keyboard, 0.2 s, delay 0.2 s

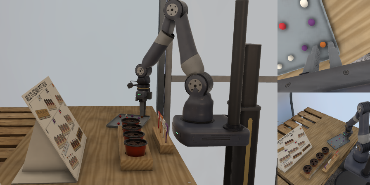R 28 416 1712, 0 100 0, 30 0 95, 20. Base. Camera 447, 0 18 98, 100 -2 0

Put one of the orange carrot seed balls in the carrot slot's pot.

> f2 s1
